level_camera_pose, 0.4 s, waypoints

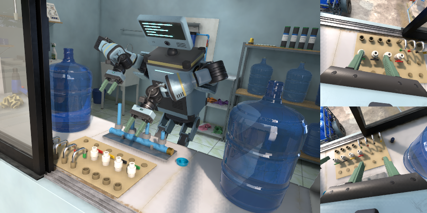R -269 304 1204, -39 74 -54, -81 0 58, 56. L -87 416 939, -41 74 -53, -80 -1 60, 56. Base. Camera 608, 3 29 96, 100 -10 0
R433576551461574446419500558056 L478604485459574447420499560056 B500500500

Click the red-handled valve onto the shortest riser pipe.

L479604485459574447420499560056 B575504475
